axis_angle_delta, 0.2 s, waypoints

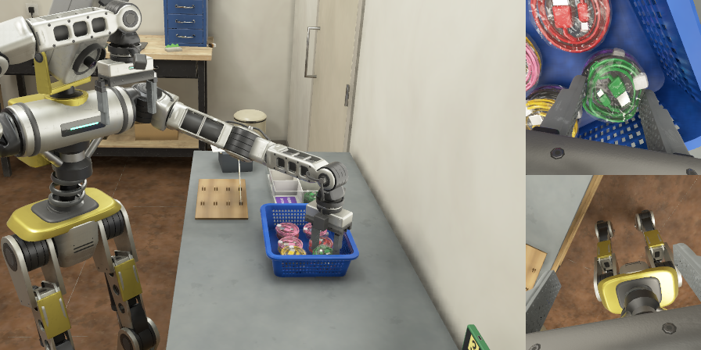R 278 22 419, 0 0 -100, 0 -100 0, 110. L 589 379 54, 0 0 -100, 100 7 0, 52. Base. Camera 1290 -627 805, -62 67 -41, 72 69 4

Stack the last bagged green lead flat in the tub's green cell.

right position: 0.0 0.0 0.0
left position: -0.6 0.7 3.8; rotation: 0.04 -0.95 -0.32 0.1; gripper: 5.2
base: 0.0 0.0 0.0
